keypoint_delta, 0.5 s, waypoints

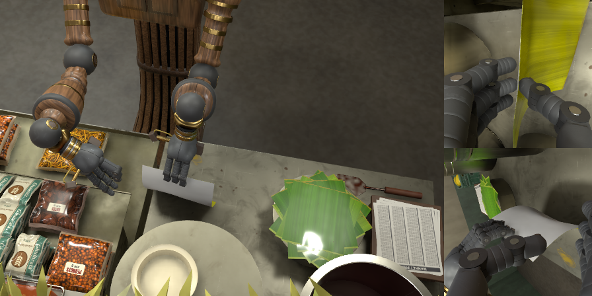R -180 1212 563, 80 54 -27, -51 84 17, 39, tips 0 17 124, 23 74 147, 0 74 147, -23 74 147. L -37 1251 596, -13 91 -40, 27 42 87, 0, tips 0 10 145, 23 -11 147, 0 -8 145, -23 -12 147. Camera 2410, 6 87 48, 100 -7 0

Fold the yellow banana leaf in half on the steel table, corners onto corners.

R500500500503496500498503501t500500499 L496510487499499498499499499t500494498i500500499m500503498r500500500
